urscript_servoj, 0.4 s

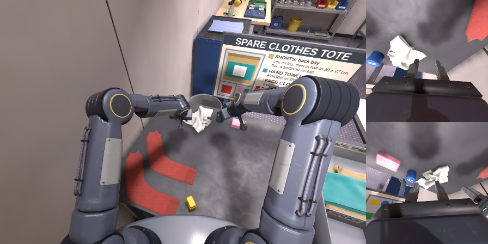R joints -9 41 -18 90 11 24 -40, 616 -203 171, 43 18 -88, -42 91 -2, 41. L joints -13 63 11 73 -62 39 57, 652 7 121, 45 -2 -89, 7 100 1, 42. Torso joints 573. Base. Head 0 49. Camera 53 -1 784, 66 0 -75, 0 -100 0
servoj([-0.1603, 0.7241, -0.3099, 1.5679, 0.1951, 0.4200, -0.7065]) # right
rq_move(159) # right
servoj([-0.2340, 1.1009, 0.1959, 1.2724, -1.0863, 0.6744, 0.9875]) # left
rq_move(158) # left
set_torso([0.573])
set_base([0.000, 0.000, 0.0000])
set_head([0.0006, 0.8502])

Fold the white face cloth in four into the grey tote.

servoj([-0.2030, 1.3267, 0.2097, 0.9689, -1.0746, 0.6522, 0.8523]) # left
rq_move(147) # left
set_base([0.000, 0.000, 0.0005])
set_head([0.0017, 0.8483])
